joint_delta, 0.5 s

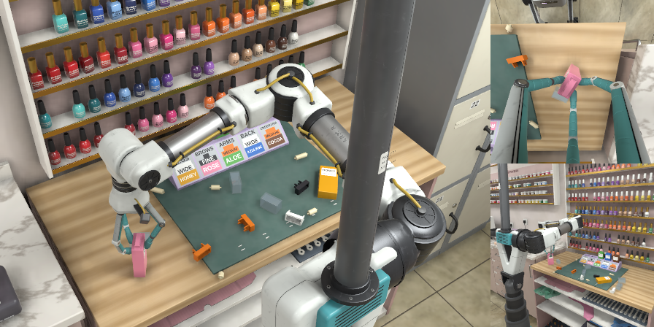R joints 105 8 -99 102 98 -81 36, 513 128 97, 0 0 -100, 55 83 0, 26, tips 0 -24 199, 13 11 198, -13 11 197. Torso joints 291. Base. Camera -329 477 1192, 58 -45 -68, -59 -81 4

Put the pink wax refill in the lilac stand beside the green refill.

R566592523487569452532485t500516495i494486496m506487497 T498 B500500500
